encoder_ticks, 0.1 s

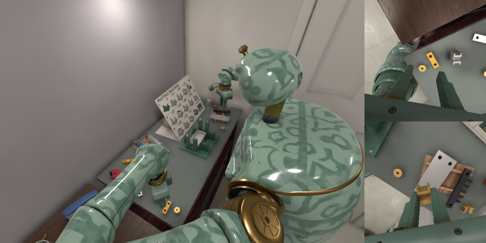R joints 104 99 -92 118 -126 110 -66, 350 -490 931, 0 0 -100, 75 -66 0, 20. L joints 129 53 -116 139 126 -91 157, 352 202 950, -1 0 -100, 77 -64 0, 41. Torso joints 260. Base. Camera 125 425 1514, 40 -69 -61, -88 -48 -3
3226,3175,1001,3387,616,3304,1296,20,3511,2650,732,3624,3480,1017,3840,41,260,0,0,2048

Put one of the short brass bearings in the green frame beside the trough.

3233,3140,1012,3412,615,3327,1453,12,3511,2651,732,3624,3480,1017,3840,41,260,0,0,2048
